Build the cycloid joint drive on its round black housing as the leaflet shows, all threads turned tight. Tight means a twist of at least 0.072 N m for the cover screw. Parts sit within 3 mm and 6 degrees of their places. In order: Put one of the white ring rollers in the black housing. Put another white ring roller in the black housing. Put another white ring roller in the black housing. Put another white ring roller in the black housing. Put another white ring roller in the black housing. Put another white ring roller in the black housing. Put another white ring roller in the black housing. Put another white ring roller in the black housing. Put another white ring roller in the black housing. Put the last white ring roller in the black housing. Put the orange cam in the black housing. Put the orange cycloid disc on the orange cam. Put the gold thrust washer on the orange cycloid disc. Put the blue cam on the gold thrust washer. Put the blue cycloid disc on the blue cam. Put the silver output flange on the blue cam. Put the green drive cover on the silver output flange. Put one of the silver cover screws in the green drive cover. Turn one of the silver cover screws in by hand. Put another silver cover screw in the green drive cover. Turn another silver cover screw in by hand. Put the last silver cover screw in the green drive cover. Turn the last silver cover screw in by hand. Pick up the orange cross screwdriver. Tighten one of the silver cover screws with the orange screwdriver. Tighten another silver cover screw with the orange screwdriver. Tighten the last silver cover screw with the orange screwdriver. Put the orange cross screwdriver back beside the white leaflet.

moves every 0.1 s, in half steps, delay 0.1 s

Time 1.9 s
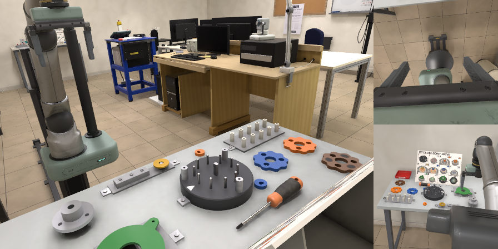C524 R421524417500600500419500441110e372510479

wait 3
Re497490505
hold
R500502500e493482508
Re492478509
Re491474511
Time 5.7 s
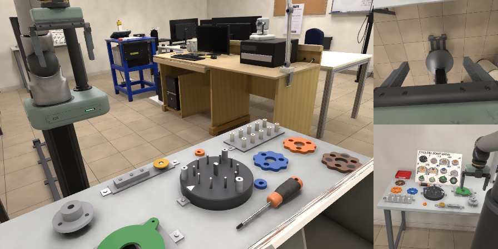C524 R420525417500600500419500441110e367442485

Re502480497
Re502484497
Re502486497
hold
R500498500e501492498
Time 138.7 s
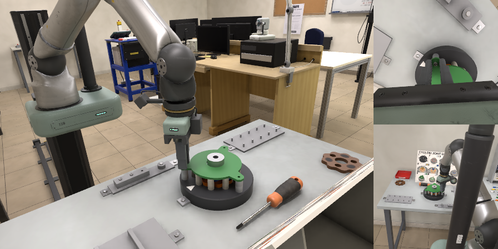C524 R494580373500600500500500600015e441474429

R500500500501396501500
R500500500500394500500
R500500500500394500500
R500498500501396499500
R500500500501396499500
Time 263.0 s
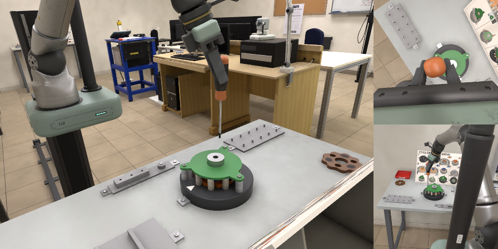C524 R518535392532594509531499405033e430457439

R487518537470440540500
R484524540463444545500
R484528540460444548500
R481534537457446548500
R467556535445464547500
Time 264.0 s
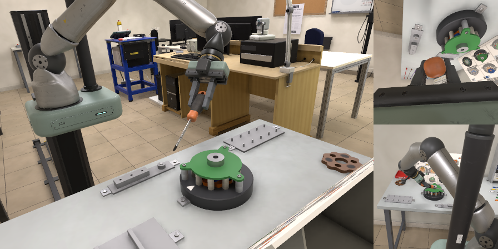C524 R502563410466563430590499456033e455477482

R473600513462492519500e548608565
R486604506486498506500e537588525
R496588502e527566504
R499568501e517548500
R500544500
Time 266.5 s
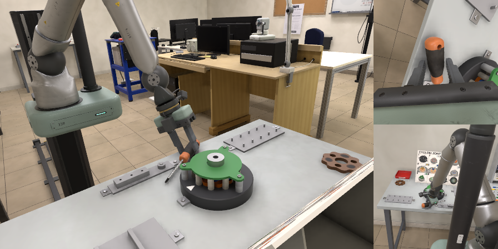C524 R497594413537591484584459463041e435461441

hold
R501504501500500500460
hold
hold
hold
R500502500
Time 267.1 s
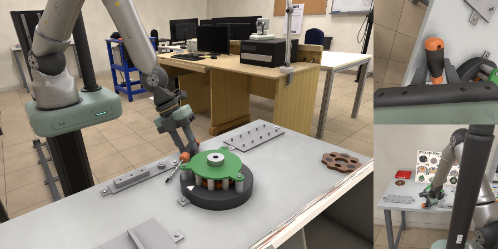C524 R497594413538591484583459463032e436461441

R500480500
R501452499
R503418497
R507396493500502500500
R530406471500510500500
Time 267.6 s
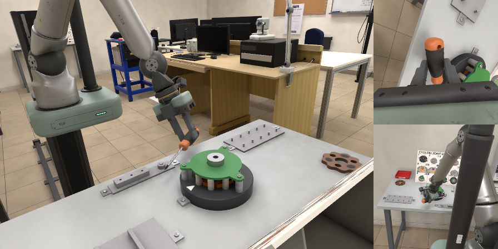C524 R498581413538591483583459463032e428455441

R558434445500522500500
R580468427501528501500
R587488420500530500500
R587500417499532499500
R587500417499532499500
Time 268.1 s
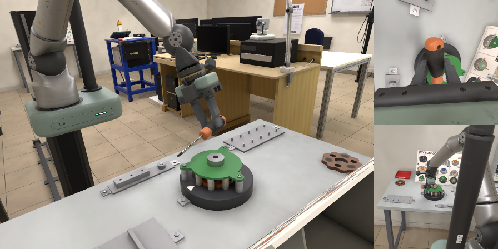C524 R516568395532592476573460445032e428458436

R589500416499532499500e573578487
R589504416497530500500
R584522423497522500500
R576546426499514499500
R562574438
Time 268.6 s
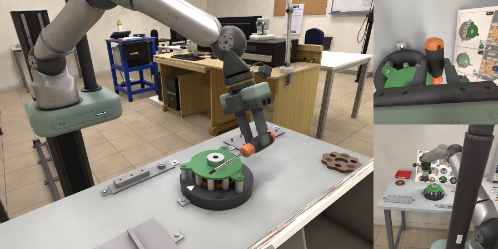C524 R539571373525592469557460428032e447482430

R547590451499502499500
R532582464
R521566475
R512546484
R508530488
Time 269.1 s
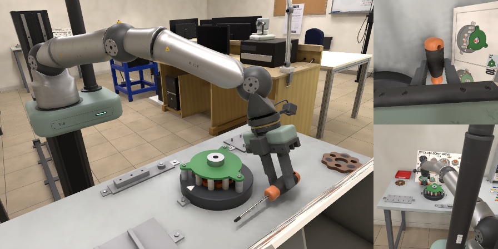C524 R549592362524592468555460427032e457518423

R506514494
R501504499
R500504500
hold
R500504500500500500510
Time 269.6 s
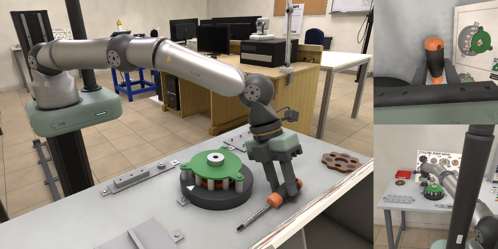C524 R550594362525591468555459427032e458522423

hold
hold
hold
R499502501
R492480509
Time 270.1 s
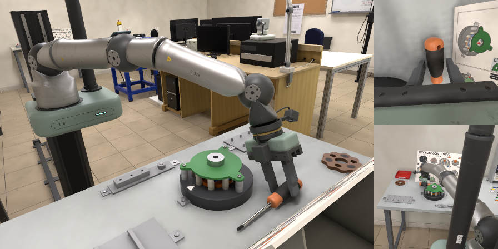C524 R550594362525591468555459427042e458521423

R485452519
R474416527
R458398535501500501500
R431398528512500508500
R410414519522500518540
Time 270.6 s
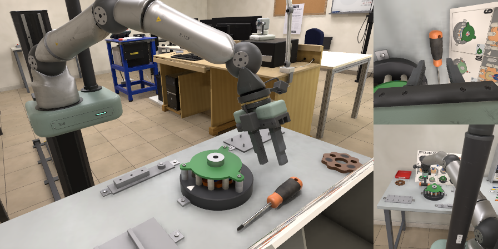C524 R542575368524592469555460427042e453496426

R398428511529500522540
R393434511530500523540
R396438508529500522537
R408446506526500519500
R431460506519500515500
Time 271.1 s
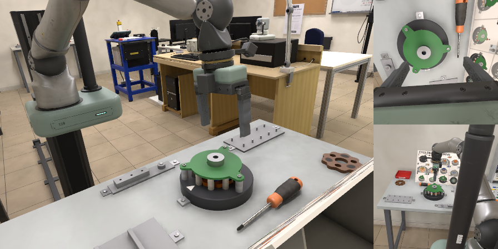C524 R515556371506599492560490421110e437476421

R455474504513500510500
R479486502
R492496500503500503500
hold
hold
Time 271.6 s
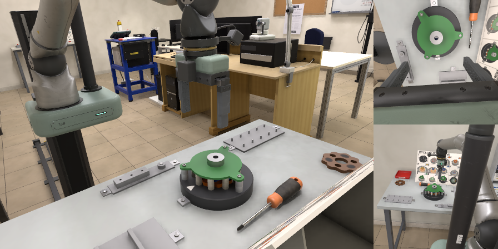C524 R506551372500600500560500420110e432472420

hold
hold
hold
hold
hold
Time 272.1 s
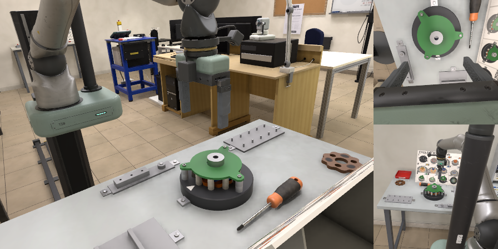C524 R506551372500600500560500420110e432472420

hold
hold
hold
hold
hold
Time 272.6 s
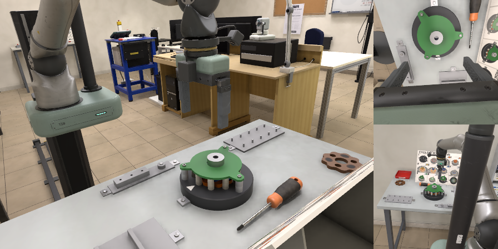C524 R506551372500600500560500420110e432472420

done
